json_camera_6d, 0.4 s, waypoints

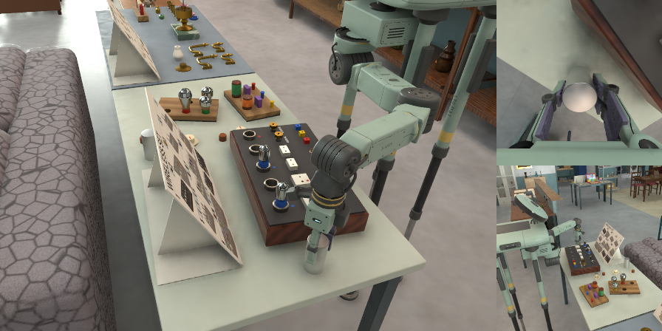R 152 183 876, -4 80 60, 52 -49 69, 45. Base. Camera 727, 3 -80 -60
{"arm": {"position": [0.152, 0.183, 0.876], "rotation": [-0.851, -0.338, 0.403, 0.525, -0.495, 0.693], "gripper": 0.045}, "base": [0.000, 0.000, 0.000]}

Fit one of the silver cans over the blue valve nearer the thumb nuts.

{"arm": {"position": [0.132, 0.057, 0.830], "rotation": [-0.851, -0.338, 0.402, 0.524, -0.496, 0.693], "gripper": 0.034}, "base": [0.000, 0.000, 0.000]}
